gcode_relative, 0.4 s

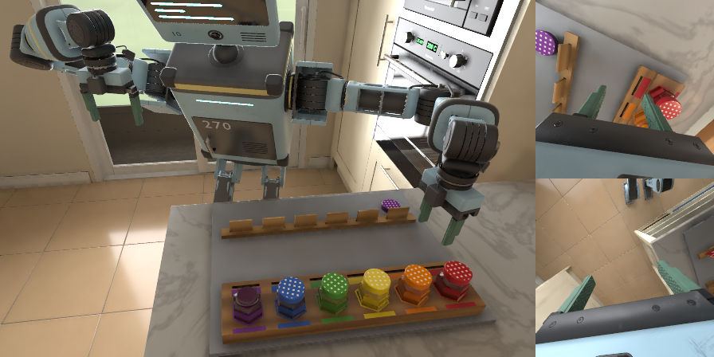R 360 -222 255, 0 0 -100, 0 100 0, 110. L 461 553 118, 1 1 -100, 88 48 1, 64. Base. Camera 1033 298 608, -80 -16 -58, -19 98 0

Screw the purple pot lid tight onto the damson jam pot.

T2 G91 G1 X-104.7 Y-31.2 Z-22.3 A0.1 B-0.1 C28.0 S66.6
